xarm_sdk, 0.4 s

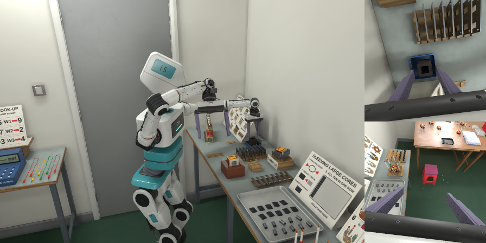R 429 -257 466, 27 -58 -77, -91 -42 0, 128. L 533 560 102, 0 0 -100, -84 -55 0, 65. Base. Camera 728 -1478 1060, -33 86 -38, 94 33 -5
right.set_servo_cartesian([429.0, -257.3, 466.3, 179.9, -40.0, -65.0])
right.set_gripper_position(850)
left.set_servo_cartesian([532.9, 560.2, 102.1, -179.8, -0.1, -56.7])
left.set_gripper_position(431)
base.move(0.0, 0.0, 0.0)

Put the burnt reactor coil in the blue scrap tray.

left.set_servo_cartesian([514.7, 541.8, 184.9, -179.9, 0.1, -56.7])
left.set_gripper_position(581)
